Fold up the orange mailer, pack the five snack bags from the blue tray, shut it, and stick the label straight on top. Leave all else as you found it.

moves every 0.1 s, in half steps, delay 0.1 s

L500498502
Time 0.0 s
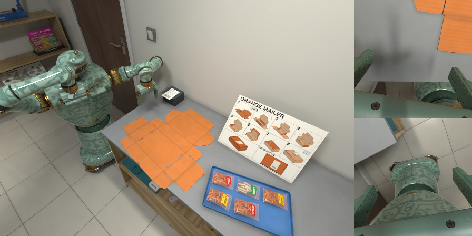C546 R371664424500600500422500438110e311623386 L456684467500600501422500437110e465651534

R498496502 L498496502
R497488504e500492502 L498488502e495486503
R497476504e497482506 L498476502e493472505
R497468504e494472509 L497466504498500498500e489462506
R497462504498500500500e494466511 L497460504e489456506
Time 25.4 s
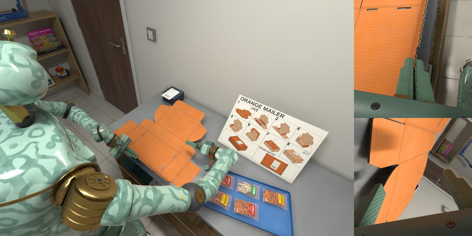C546 R522694391433537564432434467086e513651305 L450699371568573488443541429003e354661419

R460508531
R460498529
R461494523503500496500
R464486499520488481500
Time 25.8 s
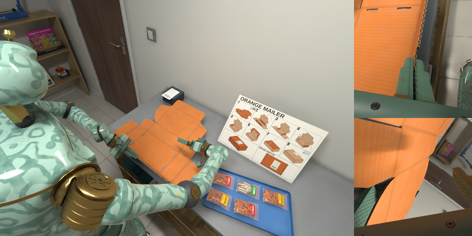C546 R514697398432538563432434467110e510654307 L450699371568573488443541429003e354661419

R467478472539474462500
R472480454552462448500 L500504500500502500500
R473490448557456443500
R468500441549460452500
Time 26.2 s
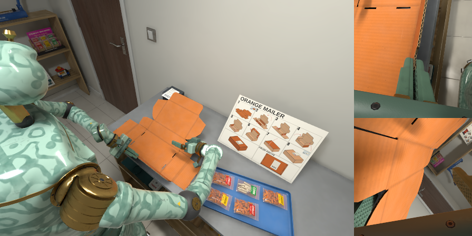C546 R507694394431539561427462443110e511657298 L450699372568572489444542428003e354662419

R461506436539470466500
R453510435521482484500
R450512438
R455512447
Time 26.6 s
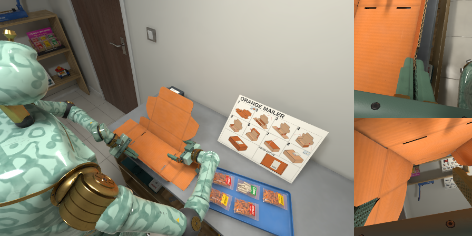C546 R500694381430541558437501423110e509660284 L450699372568573488443541429003e354661419

R463510457
R473512469
R483508483
R496502499
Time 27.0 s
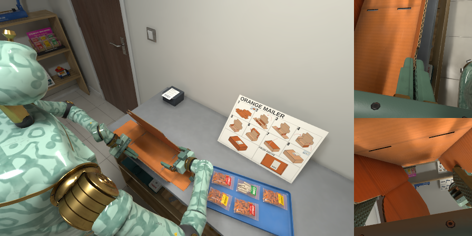C546 R492696372429541558437502422110e508660274 L450699372568572488443542429003e353661419

R508496514
R523496531
R535500545
R543504557495500503500
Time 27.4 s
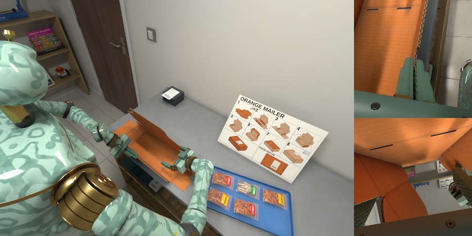C546 R494696375429541557438501422110e508660277 L450699372568572488443542429003e354661419

R546504561495502505500
R537502552495502503500
R526502537496500501500
R513500519
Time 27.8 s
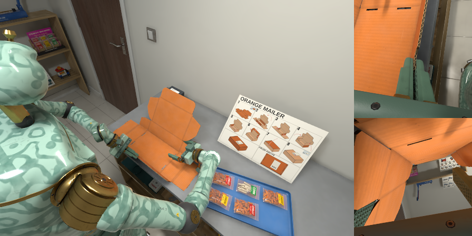C546 R503697386428540556438497422110e509660292 L450699372568572489444542429003e354661419

R504498509 L498502498
hold
hold
R500498500500502500460
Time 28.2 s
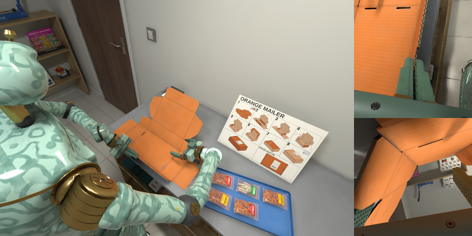C546 R504697389427541555438496422110e510659297 L451699372568572489444542429003e354662419

R500498500500500500460
R500500498500500500460
R498500498500500500460
R498500498500500500460
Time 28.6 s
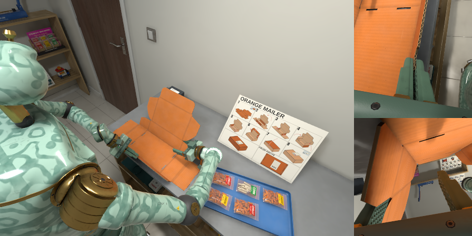C546 R504697389428541556438496422066e510659296 L450699372568572489444542429003e354661419

R498502498500500500465
hold
hold
hold
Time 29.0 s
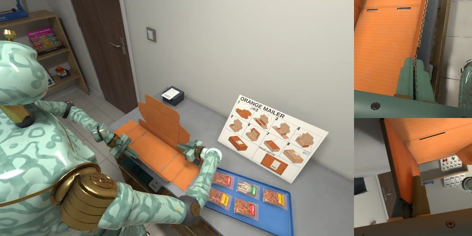C546 R504697389428541556438496422003e510659296 L450699372568572488443542429003e354661419

hold
R503500505 L503502505500500500521
R506500509 L508502510
R513498517 L513502517
R516498521 L513496521
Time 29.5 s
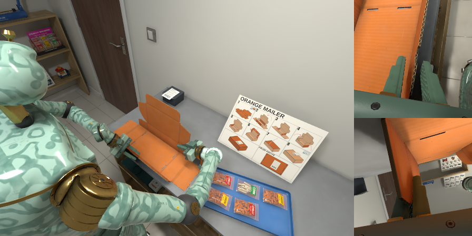C546 R505697389428541556438496422003e510658298 L451699373568572488443542429024e354661420

R518500524 L493482529
R516498523 L469466535498496500500
R511498518 L441462542487482504500
R508498514 L427468544472464507500
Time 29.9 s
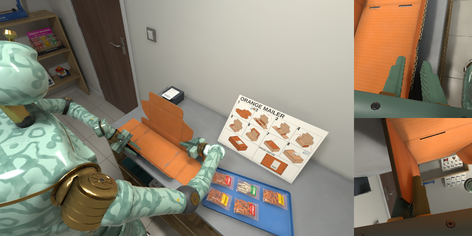C546 R509697394427541555438496422003e509656305 L450696378568572489444541428024e351657423

L428486540457448511500
L435502533447438513500
R500500500 L440510530443434514500
L442510530445434514500
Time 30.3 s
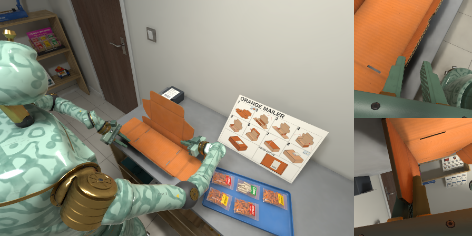C546 R510696395428541556438496422003e509656308 L435692387566574491471514405024e333652423

L441510532445434514500
L442510530445436512500
L453508524455448510500
L467506516468462508500
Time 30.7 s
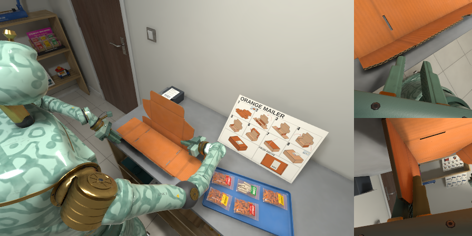C546 R510696395428541556438496422003e509656308 L423694394562578492520474405024e319646420

L482502509483480505500
hold
hold
L500500500500500500500
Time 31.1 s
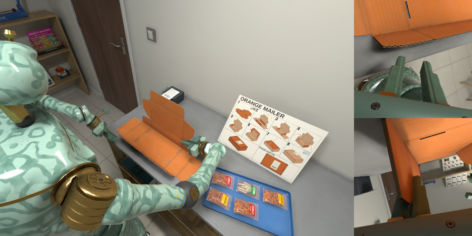C546 R510696396428541556438496422003e509656308 L418695396561579491537461415024e315643419

L500502500500496500476
L499514506498482500500
L502530513498468502500
L512546514498466502500
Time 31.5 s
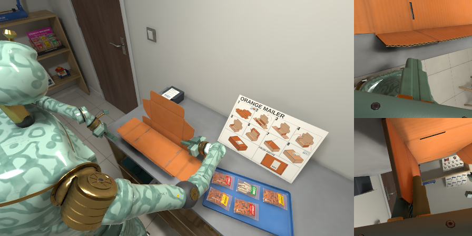C546 R510696396428541556438496422003e509656308 L418697397561579495544461419000e315644418

L523552516498472500500
L527526529498482500500
L525492543e523496518
L533470545504498503500
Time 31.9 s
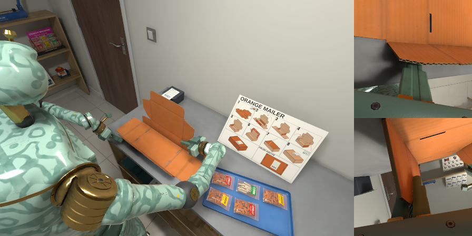C546 R510696396428541556438496422003e509656308 L423704402561579505558460429000e319653415

L546468537507496507500
L560472519512490514500
L569476502514486521500
L568484482509486528500
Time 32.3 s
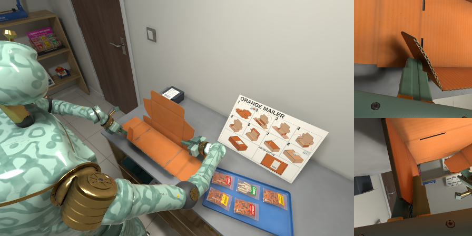C546 R510696396428541556437496422003e509656307 L433699409554583512564469430000e330655420

L563492465502488533500
L552500447492494531500
L536510435483498525500
L517516438480500519500
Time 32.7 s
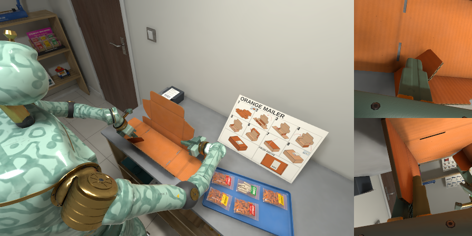C546 R510697395428541555438496422003e509656308 L445698401534593514574483434000e358661419

L503518450486500512500
L498512469493500507500
L500504490
L518500522496500501500
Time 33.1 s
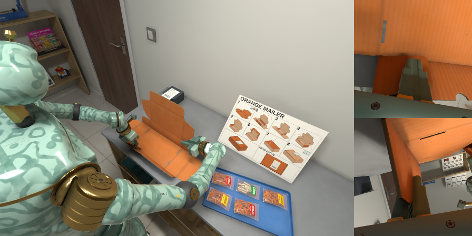C546 R510696395427541555438496422003e509656308 L446701392527596506575483436000e366663417

L538498550493500503500
L545500579485500503500
L533500597478502500500
L492500602467502490500
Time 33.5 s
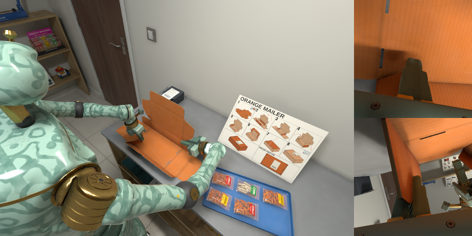C546 R510696395428541556438496422003e509656308 L453701404524597498576480438000e370660419

L450500599461502481500
L430502597460502472500
L433502600462502465500
L448502606464502461500e447506492
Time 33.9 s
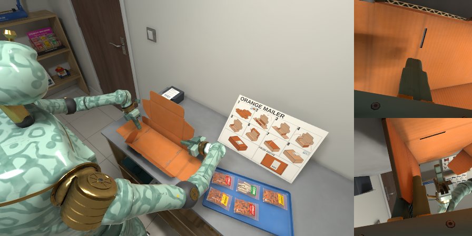C546 R510696396428541556438496422003e509656308 L444702425538588472569453446000e356658423

L468502610469500460500
L511506596477500467500
L553508579484500477500
L581506533492502488500
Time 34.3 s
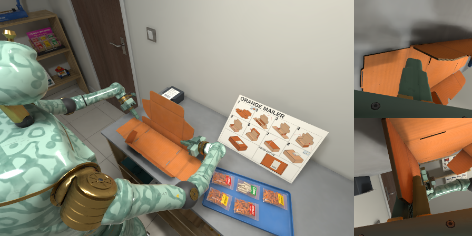C546 R510696396428541556438496422003e509656308 L441703446558567455553426459000e353658422

L588504484499500496500
L550502458502500500500
L492498454
L463496448504500499500
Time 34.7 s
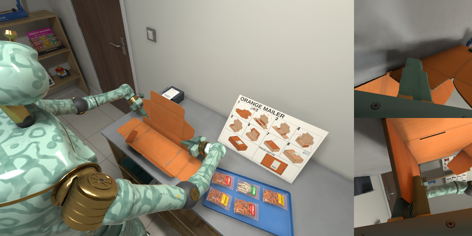C546 R510697396428541556438496422003e509656308 L454703444561564452550423461000e370657422

L465496437509500496500
L483500428531498496500
L501500429561494499500
L514498433575492503500
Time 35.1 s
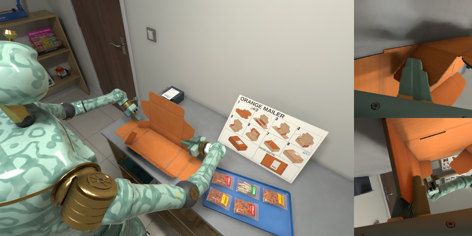C546 R510697395427541555438496421003e509656308 L448703432563570465550430449000e352663418

L523494449567486512500
L529496463555480522500
L532498471550476525500
L537498476544478524500
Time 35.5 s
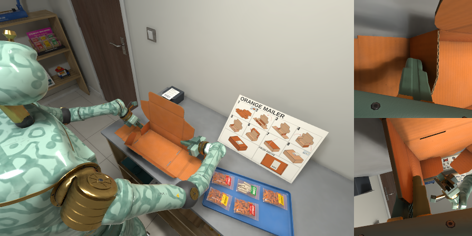C546 R510696395427541555438496421003e509655308 L453703422555583508563465430000e350668413

L554496481527484517500
L567498490512492510500
L564502504
L549502511
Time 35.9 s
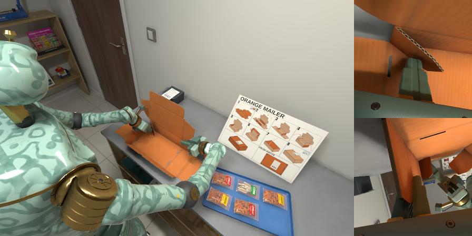C546 R510696396428541556438496422003e509656308 L464703419544585527572484432000e367671408

L525498509
L501496494500500500500
L475494467495500503500
L453484443495498507500
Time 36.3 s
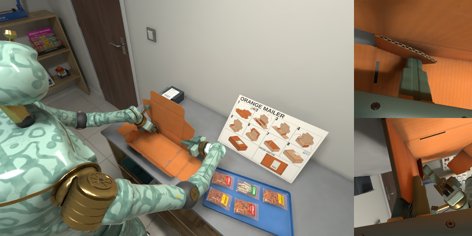C546 R510696396428541556437496422003e509656308 L468703419544586527572485432000e374670407

L440458430499496506500
L429432432507494505500
L419418453517492505500e484520475
L416424479526490505500
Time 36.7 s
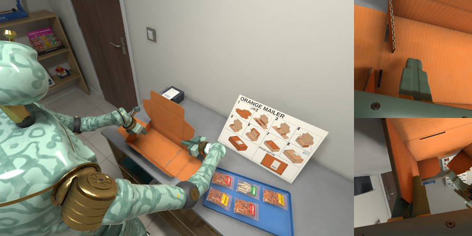C546 R510696396428541556438496422003e509656308 L455692406540587530574488434000e369674402

L420456502521490506500
L437488513513492506500
L463502512507494505500
L487502504
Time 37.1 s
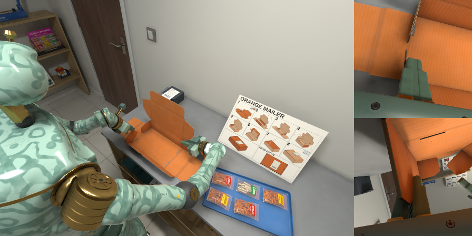C546 R510696395428541556438496422003e509656308 L440684406536583543578499438000e363678398

hold
hold
L501518504504500499534
L504538509507500495500
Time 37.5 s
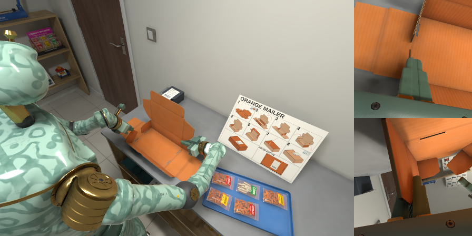C546 R510696396428541556438496422003e509656308 L440685406535583544579500438003e362678398

L507558516510500492500
L509568518510502490500e461476538
L511566520509502494500e472478530
L511558518e487486518
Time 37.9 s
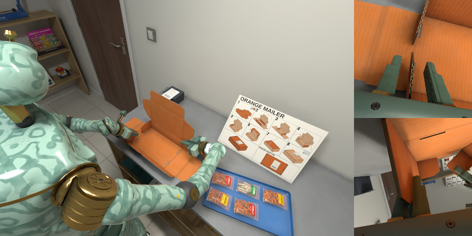C546 R510696396428541556438496422003e509656308 L442697410539578550579500438034e355674404

L513540517
L513522517
L520508522500500498500
L527506529
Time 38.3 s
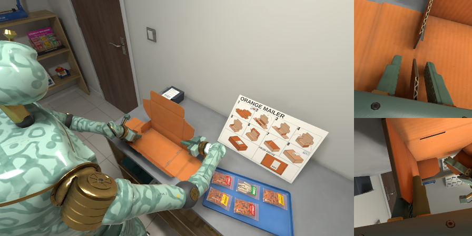C546 R510696396428541556438496422003e509656308 L445704414539577551579501438034e354672407

L534510537
L534516537
L524514525e518490513
L512510510
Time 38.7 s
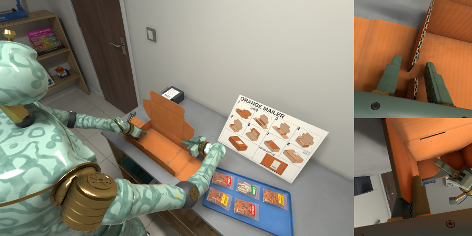C546 R510697396428541556438496422003e509656308 L451706421539577550579500438034e359670409

hold
L504508503
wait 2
L502500500
L502494500
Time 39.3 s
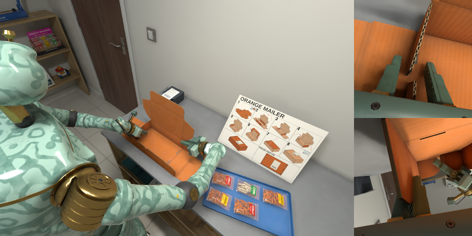C546 R510696395428541556438496422003e509656307 L452706421540577550578500438034e360669411

hold
hold
hold
L500498500500500500466
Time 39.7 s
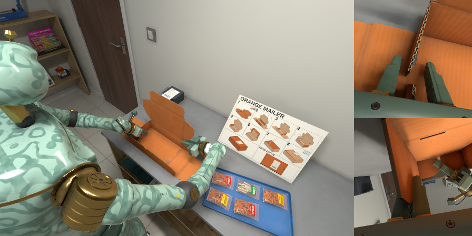C546 R510696396428541556438496422003e509656308 L452705421540577551579500438034e361670411

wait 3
L498500500
hold
hold
R500500498500500498521
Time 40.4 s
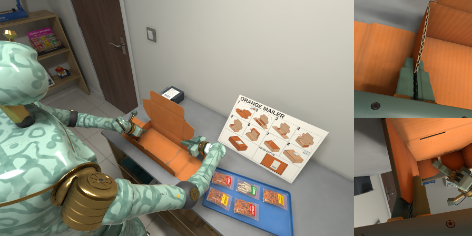C546 R510696396428541556438496422003e509656308 L452705421539577550579500438002e361670411

R505498497 L500502500
R521488484
R541474465502498498500
R552462440504486489500
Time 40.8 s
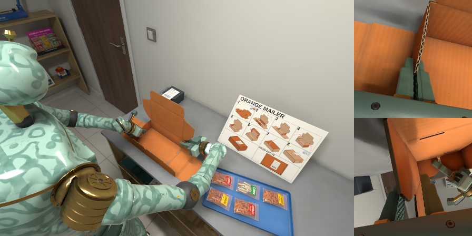C546 R511696394428541556438496422024e510655307 L452705421539577550579500438002e361670410

R544456427509472475500 L498502500
R507462430512454457500 L491502506
R466472443516442446500 L481502515
R435478456517436440500 L469502527
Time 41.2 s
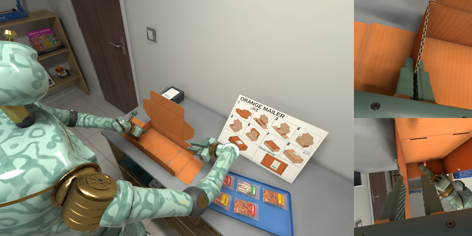C546 R519688381427551545454510412024e516649299 L452705421539577550579500438002e360669411

R419484463517434440500 L459502533
R406490467515434440500 L455502535
R394498467515434440500 L455502535e449476521
R382504466517434440500e492514497 L457502537
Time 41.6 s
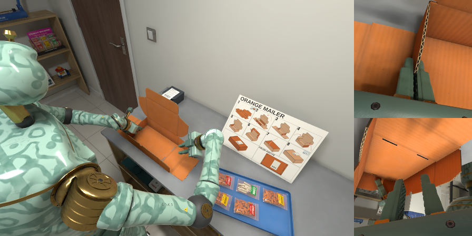C546 R504684373440578521507531405024e518647292 L444705427540577550578500438002e352667414

R376510465517436440500e488520512 L456502539
R376520467517436440500e480526529 L454502538
R383530473516440446500 L457502535500502498500
R416542491510460465500 L464502528
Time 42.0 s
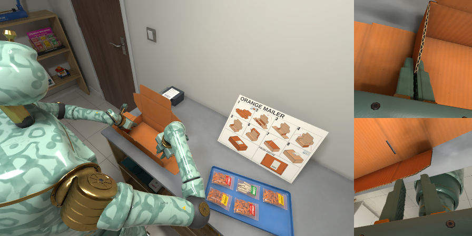C546 R479687366473596510561525425024e516651294 L435705435539577550579500438002e342661418

R456548508 L474502522
R484534509500496498500 L488502512
L495502505
hold
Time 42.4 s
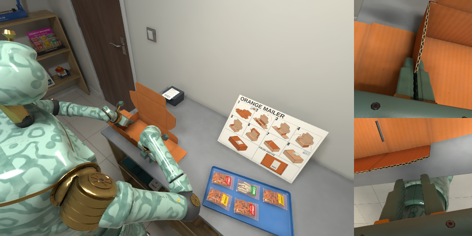C546 R467695366487599511577517438024e510657299 L430705440540577550578500437002e336658419

hold
R500514502500500500476
R497528504
R493538503
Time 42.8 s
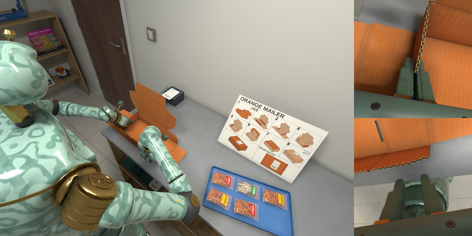C546 R467697366487599511577517439006e509659298 L430705440540577550578500437002e336658419

R499538508e479526492
R527526521e488516498
R554508538
R553498552
